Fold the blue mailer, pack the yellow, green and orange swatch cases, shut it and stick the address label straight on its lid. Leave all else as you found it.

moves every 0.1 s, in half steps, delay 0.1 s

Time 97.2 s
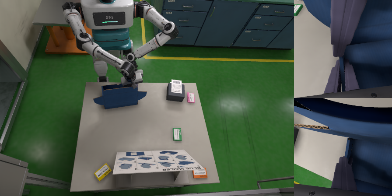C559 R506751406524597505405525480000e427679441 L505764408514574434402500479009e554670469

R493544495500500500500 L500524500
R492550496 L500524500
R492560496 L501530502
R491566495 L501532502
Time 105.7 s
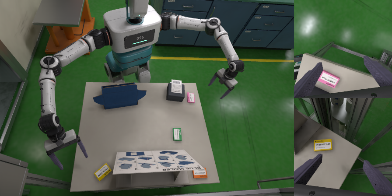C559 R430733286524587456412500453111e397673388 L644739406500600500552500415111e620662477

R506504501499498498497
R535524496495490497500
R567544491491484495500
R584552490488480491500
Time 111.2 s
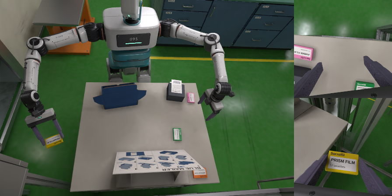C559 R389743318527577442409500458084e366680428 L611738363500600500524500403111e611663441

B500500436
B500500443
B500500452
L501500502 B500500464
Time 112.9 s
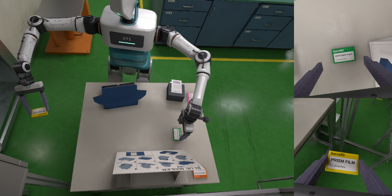C559 R368743361522577440406499465084e352681478 L576752338500600500499500400111e593669408

R604498581500468497500 L497572500
R604498581500468497500 L499552498
R604500581502468499500 L499530498
R604498581502468499500 L500522500
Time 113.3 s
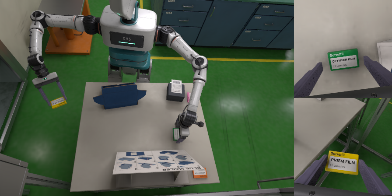C559 R388742377534576445415499447084e352681487 L575765337500600501498501400111e592675407

R598498576500472500500 L500520500498500501496
R560500547500482500500 L500512500
R521500517
hold
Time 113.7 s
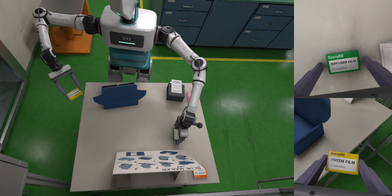C559 R407742392543577453427499431084e353681494 L575769337500600500498500400111e592677406

L500500500500500500496
hold
L500500500500500500496
hold
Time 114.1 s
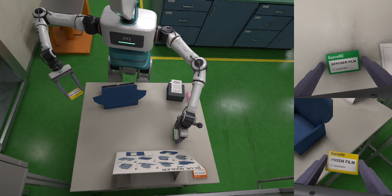C559 R407742392544577453427500431084e353681494 L575769337500600500498500400104e592677407

L500500500500500500496
hold
L500500500500500500496
hold
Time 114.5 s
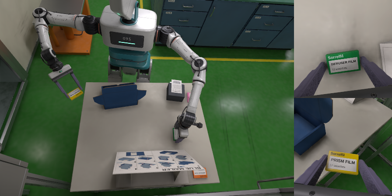C559 R407742392544577453427500431084e353681494 L575769337500600500498500400092e592677406

L500500500500500500496
hold
L500500500500500500496
hold
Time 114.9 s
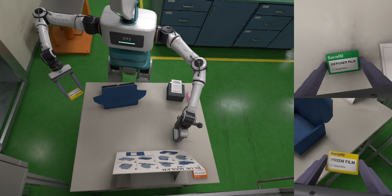C559 R407742392544577453427500431084e353681494 L575769337500600500498500400088e592677406

L500500500500500500496
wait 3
L497448505500502500500
L491400515500506500500e519444518
L473406547500514500500e533440533
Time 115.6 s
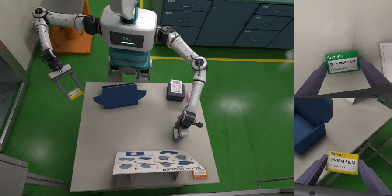C559 R407742391544577453427500431084e353681494 L575765338500600500497500400084e593674407

L454442581502522499500e543452545
L445468599502528499500e544470547
L442482604503530500500e538480542
Re500506500 L439486606503532500500e531486537
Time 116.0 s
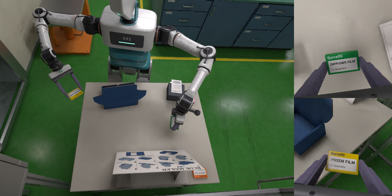C559 R407742392544577453427500431084e353681494 L564749356501600499479499402084e604662419

L439488606503532500500e525490531
L437486605503530500500e517490525
L437486605503530500500e512490519
L439488606501532502500e504488512
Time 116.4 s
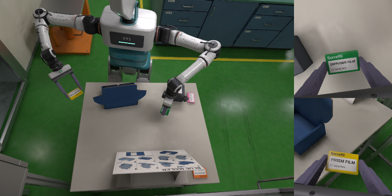C559 R407742392544577453427500431084e353682494 L551746379501600499457499410084e608660425

L439488606501532502500
L437486605504530502500
L437486605503530500500
L433488603503532500500e462468471
